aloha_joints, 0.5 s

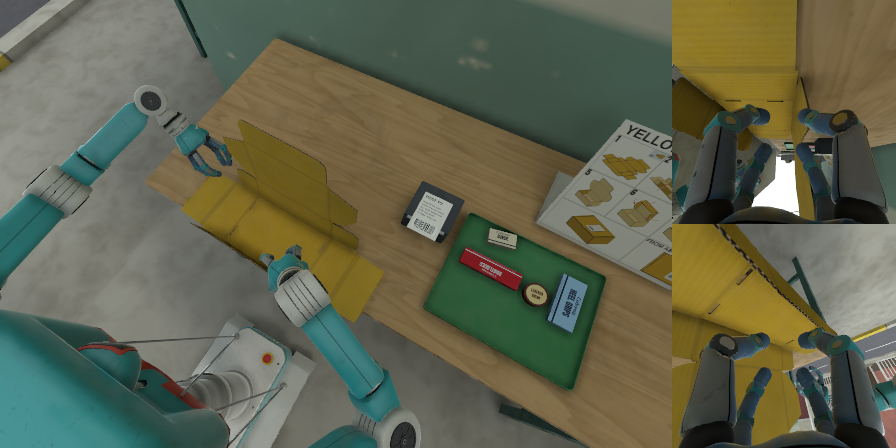R joints 46 41 -28 123 69 -87 -23, 433 -112 937, 25 53 -81, -8 85 53, 43, tips 0 -28 123, 28 0 123, 0 28 123, -28 0 123. L joints 62 35 -28 55 92 -93 -117, 585 196 895, -8 -65 -76, 74 47 -48, 42, tips 0 28 123, 28 0 123, 0 -28 123, -27 0 124. Torso joints 390. Base. Camera 337 -332 1632, 32 22 -92, 49 -87 -4
[1.077, 0.613, -0.488, 0.968, 1.601, -1.622, -2.046, 0.34, 0.000, 0.028, 0.123, 0.028, 0.000, 0.123, 0.000, -0.028, 0.123, -0.027, 0.000, 0.124, 0.799, 0.723, -0.487, 2.145, 1.212, -1.523, -0.393, 0.34, 0.000, -0.028, 0.123, 0.028, 0.000, 0.123, 0.000, 0.028, 0.123, -0.028, 0.000, 0.123, 0.390, 0.000, 0.000, 0.000]

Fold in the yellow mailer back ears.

[1.091, 0.605, -0.491, 0.913, 1.605, -1.633, -2.075, 0.34, 0.000, 0.029, 0.124, 0.028, 0.000, 0.124, 0.000, -0.028, 0.123, -0.027, 0.000, 0.124, 0.786, 0.815, -0.375, 1.788, 1.499, -1.508, -1.146, 0.33, 0.000, -0.028, 0.123, 0.028, 0.000, 0.123, 0.000, 0.027, 0.123, -0.028, 0.000, 0.123, 0.390, 0.000, 0.000, 0.000]
